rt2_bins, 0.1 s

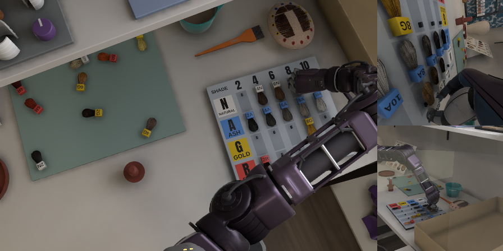R 166 -574 42, 53 -29 -80, 48 88 0, 8, tips 13 25 104, 13 53 105, 6 38 53, -8 35 47, -18 35 43. Base. Camera 128 -84 1130, 15 -17 -97, -75 -66 0

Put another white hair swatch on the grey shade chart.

0 129 128 127 128 129 127 255 128 128 128 128 128 128 128 128 128 128 128 128 128 128 128 128 128 128
